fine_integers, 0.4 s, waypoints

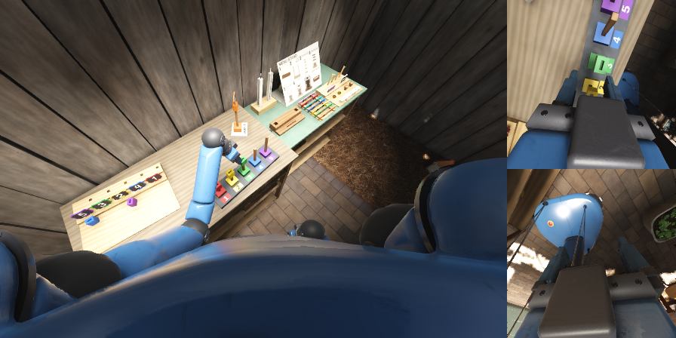R 150 -205 856, 1 0 -100, 0 -100 0, 94. L 523 18 985, 22 -25 -94, -76 -65 -1, 50. Base. Camera 95 -10 1648, 47 -7 -88, -14 -99 0
14996,-20492,85550,-31398,14,-79,9400,52258,1759,98488,26957,-12414,4721,5033,0,0,0

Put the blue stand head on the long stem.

14980,-20451,85569,-31407,15,-85,9400,49314,16261,97601,28817,-8451,5032,5107,4,6,0
